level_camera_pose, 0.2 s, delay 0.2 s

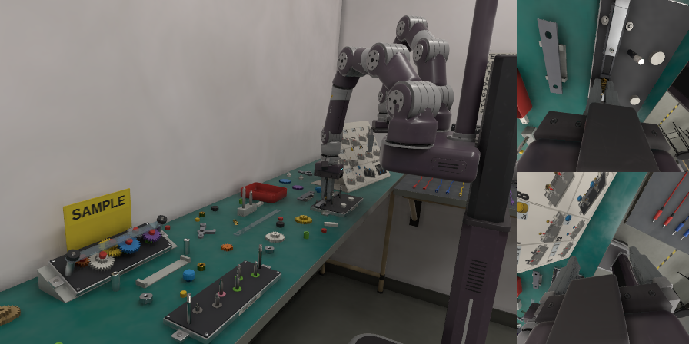R 539 274 1575, 0 100 -1, 100 0 5, 94. L 270 413 1332, 0 100 0, 86 0 -52, 10. Base. Camera 450, 1 24 97, 100 -4 0
R635569644500600499600500505094 L568603583500600500586500448010 B500500500

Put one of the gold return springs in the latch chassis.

L568604583500600500586500448007
